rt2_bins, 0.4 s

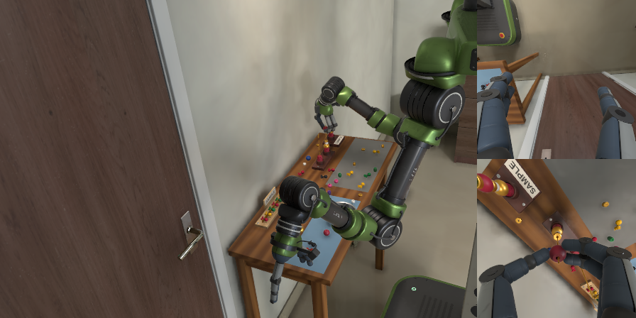R 602 -265 937, -1 0 -100, -86 51 1, 16, tips 0 -17 129, 12 16 131, -12 16 131. L 303 660 1036, 0 0 -100, 13 99 0, 126, tips 0 75 145, 12 -74 147, -12 -74 147. Base. Camera -116 1335 1880, 52 -68 -51, -83 -53 -15

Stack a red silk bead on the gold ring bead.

0 127 128 102 128 128 128 230 128 127 128 128 128 128 128 128 128 128 128 128 128 128 128 0 128 128 128 128 128 128 128 128 128 128 128 128
